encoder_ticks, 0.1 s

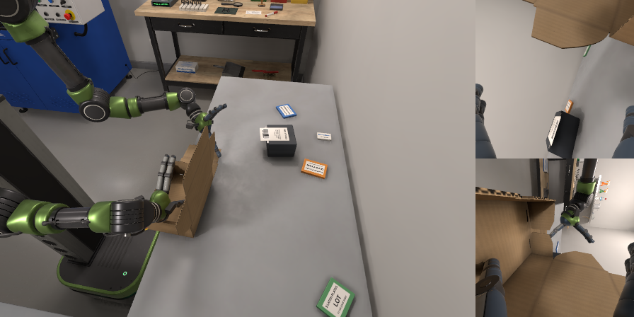R joints -6 5 96 34 -84 -79, 532 19 101, 15 96 -23, -13 24 96, 126, tips 0 -91 137, 12 102 128, -12 102 129. L joints 25 4 85 59 -73 -62, 632 253 121, 83 -54 15, -3 -32 -95, 126, tips 0 106 124, 12 -101 129, -12 -101 129. Torso joints 682. Base. Camera 803 -412 753, -11 65 -75, 99 17 0
1981,2105,3136,2436,1090,1147,126,0,-91,137,12,102,128,-12,102,129,2336,2099,3017,2722,1218,1347,126,0,106,124,12,-101,129,-12,-101,129,682,0,0,2048

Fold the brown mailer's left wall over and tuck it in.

1981,2105,3112,2450,1107,1134,126,0,-108,119,12,102,129,-12,103,128,2336,2104,3015,2720,1215,1351,126,0,104,126,12,-103,128,-12,-103,128,681,0,0,2048
